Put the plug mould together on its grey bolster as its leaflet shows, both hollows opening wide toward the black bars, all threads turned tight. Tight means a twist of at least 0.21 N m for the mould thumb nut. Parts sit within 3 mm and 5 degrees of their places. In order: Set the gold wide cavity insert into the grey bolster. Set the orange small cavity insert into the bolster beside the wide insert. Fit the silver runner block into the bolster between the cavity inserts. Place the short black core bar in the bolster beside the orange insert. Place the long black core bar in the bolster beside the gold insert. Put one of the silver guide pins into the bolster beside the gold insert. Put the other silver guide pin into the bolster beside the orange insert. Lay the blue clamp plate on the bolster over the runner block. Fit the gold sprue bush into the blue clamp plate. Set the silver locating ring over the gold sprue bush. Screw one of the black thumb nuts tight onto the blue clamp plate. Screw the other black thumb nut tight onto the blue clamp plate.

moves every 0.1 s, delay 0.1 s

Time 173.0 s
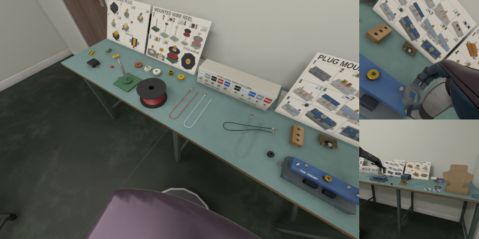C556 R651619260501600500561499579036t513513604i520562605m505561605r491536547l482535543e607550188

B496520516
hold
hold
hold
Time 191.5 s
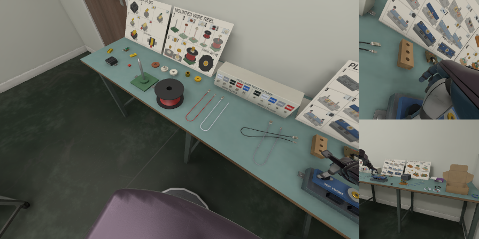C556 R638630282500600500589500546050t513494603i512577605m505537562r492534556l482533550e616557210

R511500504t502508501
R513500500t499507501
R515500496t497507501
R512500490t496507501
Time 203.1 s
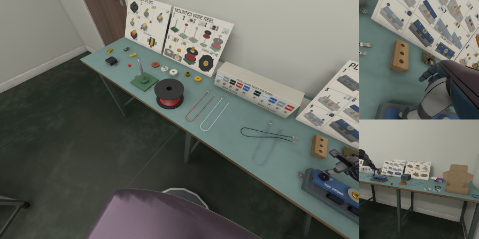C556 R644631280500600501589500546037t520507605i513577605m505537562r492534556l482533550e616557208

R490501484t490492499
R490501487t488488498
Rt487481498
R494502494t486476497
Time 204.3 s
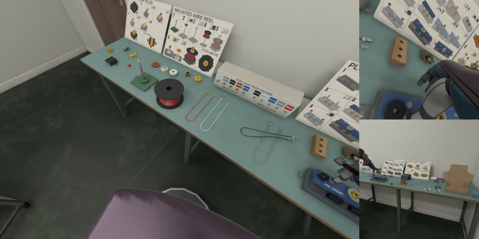C556 R641629276500600500581500558029t512509605i513565605m505537562r492534556l482533550e614554202

R478498498500455500500t501504500i501491499r500500499l500500499
R480499499500456500500t500502500i500499500r500499500l501500500
R485499500500461500500t501507499i501493499r500500499l500500499
R490499500501465500500t500501500i499504501r500500501l500500501
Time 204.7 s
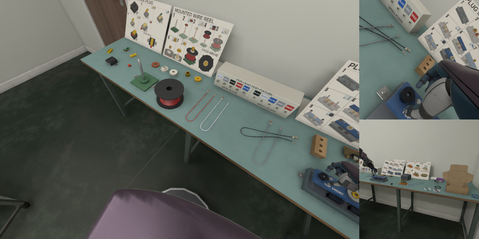C556 R633628276500600499534501594021t513515605i513560605m505537562r492534555l482533550e613552197

R493501500500467500500
R496503500500467499500
R497505501500467500500t500499500i500502500
R498504502501473500500r500500499
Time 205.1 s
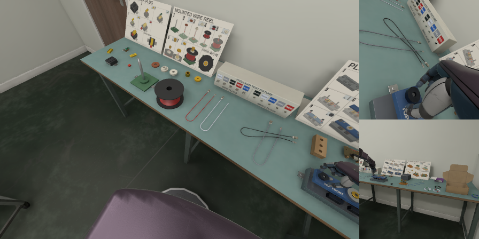C556 R632630275500600499488501599023t513514605i512564606m505537562r492534556l482533551e614554200

R498504502501485500500l500500499
R498503500
R498502500500499500500
R499500500
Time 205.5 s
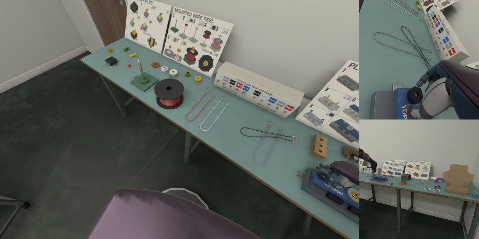C556 R632631276500600500475500597023t513514605i513564606m505537562r492534555l482533550e614555202

hold
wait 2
Rt500505500i500494500
hold
Rt500505500i500494500
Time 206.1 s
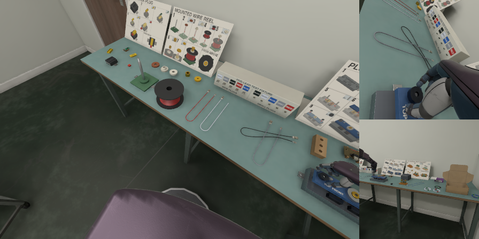C556 R632631276500600500475500597018t513518605i513560606m505537562r492534555l482533550e614555202

Rt500504500i500493500
Rt500504500i500493500
Rt500505500i500497500
Rt500504499i501493498
Rt501513496i502485495m500500498r500500498l501500499
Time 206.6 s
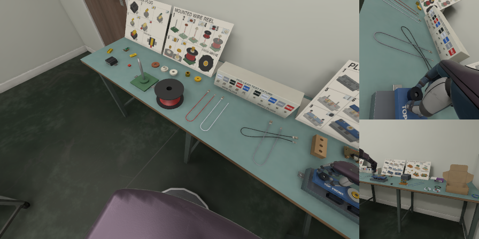C556 R632631276500600500475500597011t513522604i514555606m505537560r492534553l482533548e614555202

Rt502520493i504478491m500500497l501500498
Rt502522493i504477491r500500497
R499499500t502522493i504477491m500500497l501500498
Rr500500498l500500498
Rm500500497r500500498l500500498
Rr500500498l500500498
R499499500500501500500
R499499500499511500500m500500498r500500498l500501498
R499499499499523500500
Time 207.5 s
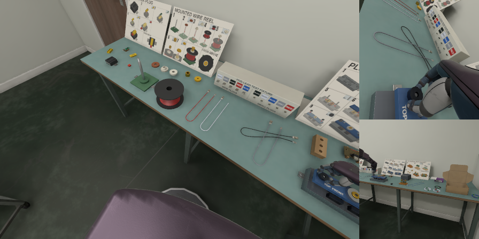C556 R632631276500600500476500597011t513522604i513554605m506537556r492533550l482533545e614555201

R499499499500529500500
R500499500501520500500t505522492m500501498r500501499l500501499
R500499500501509500500
Rt510522493
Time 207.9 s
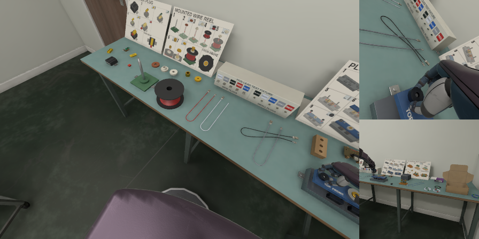C556 R632631276500600500507500600011t508522604i514554606m506538553r492534548l482534543e614553198

hold
Rt511523493r499501499
R500499499499505499500
R500499499499516500500
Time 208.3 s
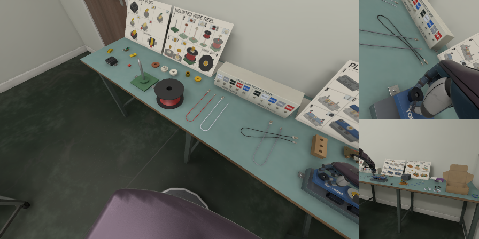C556 R632631276500600500508500600012t508522604i514554606m506538553r491535547l482535543e613553198

R500499499500525500500
R500499499500526500500t512523492r500501500
R500499499500517499500
hold
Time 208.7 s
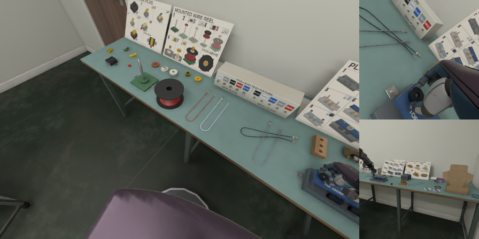C556 R632631276500600500536500593011t507522604i515554606m506538553r491536547l482535543e613553197

Rt515523492
R500499499500502500500
Rt516524491
hold
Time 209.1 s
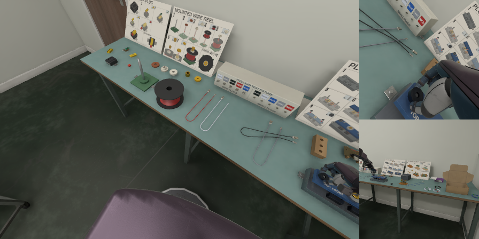C556 R632631276500600500539500592011t507522604i515554606m506538553r491536547l482535543e613553197

hold
R499499499499510500500
R499499499499525500500
R499499499500532500500
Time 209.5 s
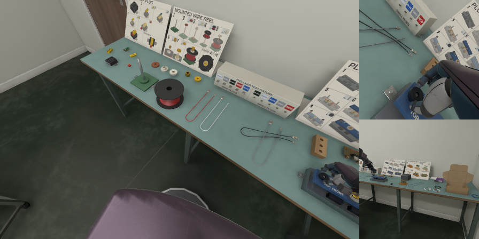C556 R632631276500600500546500589012t508522604i515555606m506538553r491536547l482535543e613553198

R501499498500522499500t511522492
R503500497500509499500t500512496i503478491
Rt492503499
R500498492i503483492
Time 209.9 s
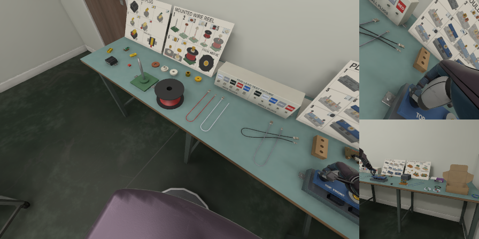C557 R631631276500600501567499575000t523542597i513547604m506538553r491536547l482535543e613554198

Rt492499501
Rt494498502
R499500494499500500500t494494503i497488494m500500501
R500502495499498500500t492485506i493500499m500499505r500500503l500500502
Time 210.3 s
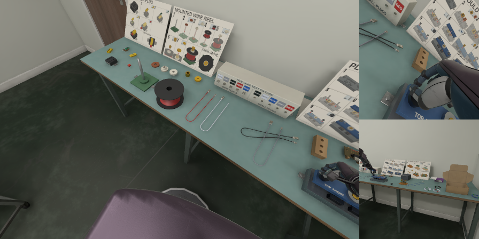C557 R632630276500600501567499574000t524542598i521546604m506538553r491536547l482535543e614554198

R500502494499488500500t491475507i494513501m500499506r500498506l501498506
R501503493498474500500t490473506i496516501m500500505r500499504l500499504
R501503493499467500500t488470506i497516501m500500505
R502503494499470499500t486468505i498507500r500500502l500500501
